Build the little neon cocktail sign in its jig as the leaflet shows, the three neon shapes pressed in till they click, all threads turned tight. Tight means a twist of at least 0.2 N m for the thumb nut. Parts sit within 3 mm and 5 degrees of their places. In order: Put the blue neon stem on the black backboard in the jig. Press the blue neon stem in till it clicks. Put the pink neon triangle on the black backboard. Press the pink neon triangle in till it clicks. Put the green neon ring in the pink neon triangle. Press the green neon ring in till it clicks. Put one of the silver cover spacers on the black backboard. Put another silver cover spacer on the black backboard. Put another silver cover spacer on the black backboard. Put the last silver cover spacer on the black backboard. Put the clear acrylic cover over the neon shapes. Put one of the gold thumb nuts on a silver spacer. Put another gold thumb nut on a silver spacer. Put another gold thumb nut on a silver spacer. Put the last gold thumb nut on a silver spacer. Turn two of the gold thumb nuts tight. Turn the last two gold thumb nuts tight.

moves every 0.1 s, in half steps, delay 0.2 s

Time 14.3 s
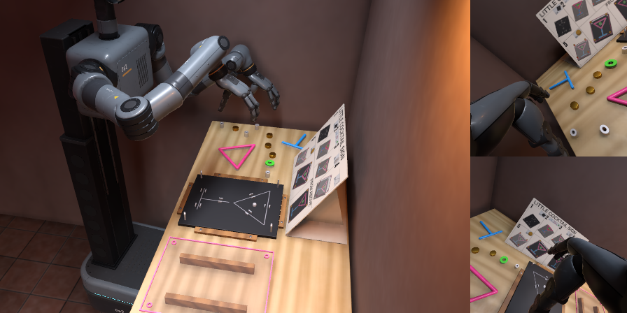C536 R503678557500600500596500470096t517487622i529606624m506607625r482607621e436644486 L529720645501600500404501529096t517513622i529394623m506393625r482393621e433720666

hold
R500494500 L500494500
R500482500e500482500 L500482500e500484500
R500466500e500466500 L500468500e498466501
R498454501e500456500 L498454501e500456500
R498448501e500454500 L498448501e504456500
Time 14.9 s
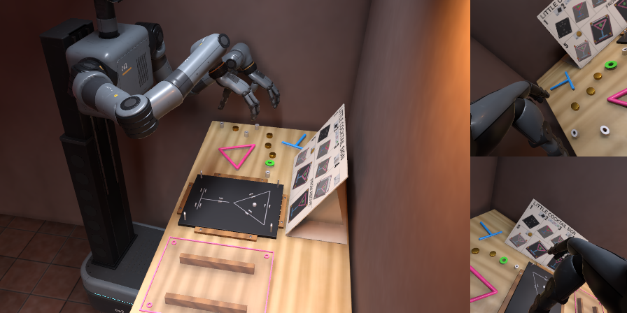C536 R503676557500600500596500470096t517487622i529606624m506607625r482607621e437642486 L529717645501600500404501529096t517513622i529394623m506393625r482393621e433719666

R500450500e500454500 L500450500e504456500
R500456500e500456500 L500456500e503456501
R501460502e500458500 L501460502e500458500
R501460502e500460500 L501460502e500458500
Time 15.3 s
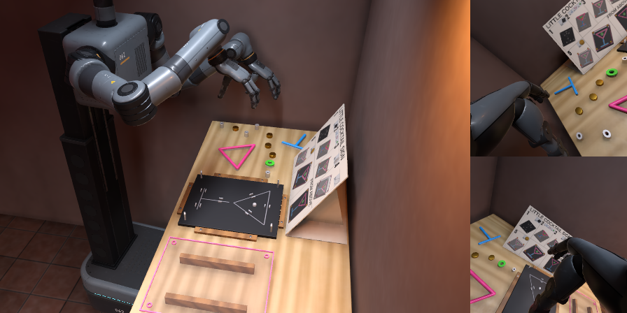C536 R503665556500600500596499470096t517487622i529606624m506607625r482607621e437633487 L529707645501600500404501529096t517513622i529394623m506393625r482393621e434709666

R499458503e500460500 L499458503e500458500
R498466501e499462498 L499466503e496460500
R499480503e499474498 L499482503e491470499
hold
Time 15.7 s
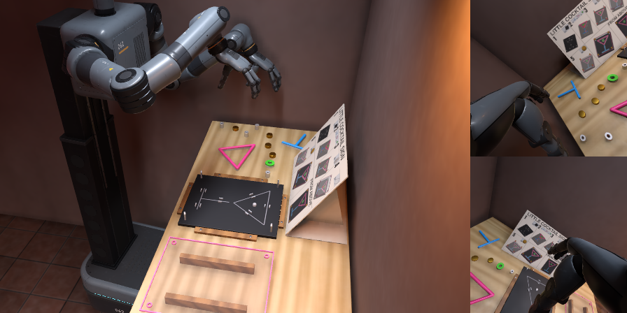C536 R503656557500600500596500470096t517487622i529606624m506607625r482607621e437624487 L529698645501600501404501529096t517513622i529394623m506393625r482393621e434700666

hold
hold
hold
L500498500
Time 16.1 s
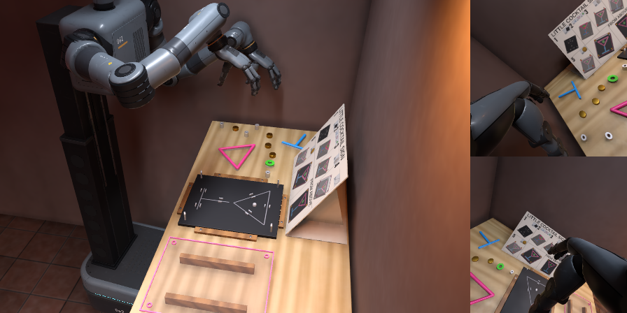C536 R503655557500600500596500470096t517487622i529606623m506607625r482607621e437620486 L529697645501600500404501529096t517513622i529394623m506393625r482393621e432696666

R499500503
R497504510507500502500
R493510520517500504500
R487514533526500505500e496516495
